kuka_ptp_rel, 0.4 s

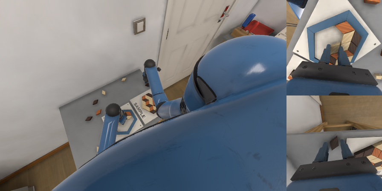R joints 21 13 89 0 -102 -116, 488 -368 28, 0 0 -100, -100 -9 0, 40. L joints -43 -1 108 0 -108 -20, 333 -22 40, 0 0 -100, 89 46 0, 26. Torso joints 702. Base. Camera 83 -36 809, 38 -26 -89, -57 -82 0

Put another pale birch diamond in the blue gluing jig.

R: PTP_REL {A1 -0.05, A2 -0.08, A3 -0.57, A4 -0.02, A5 0.67, A6 0.05}
L: PTP_REL {A1 0.33, A2 0.60, A3 -0.68, A4 0.01, A5 0.11, A6 -0.33}
L: GRIP(22.5)
